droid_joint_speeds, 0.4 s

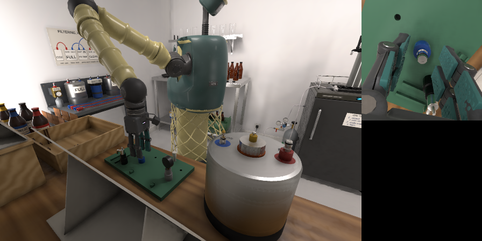R joints 157 57 -4 120 106 50 -18, 564 -503 873, 1 0 -100, 74 -67 1, 42. Torso joints 607. Camera 1137 -520 1219, -88 28 -38, 31 95 -1

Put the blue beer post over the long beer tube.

[-0.17, 0.01, 0.05, -0.03, -0.08, -0.09, 0.05, 0.62, 0.000]
